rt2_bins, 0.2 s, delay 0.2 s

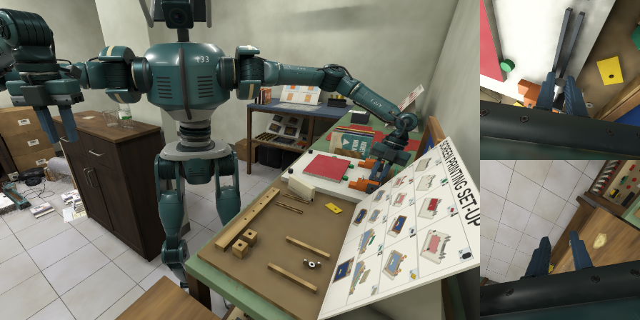R 367 -254 293, 1 0 -100, -1 100 0, 29. L 257 647 57, 9 -34 -94, 64 74 -21, 16. Base. Camera 885 87 450, -90 10 -42, 12 99 -1

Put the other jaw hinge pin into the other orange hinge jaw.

0 128 128 128 128 128 128 187 134 122 127 128 128 128 254 128 128 128
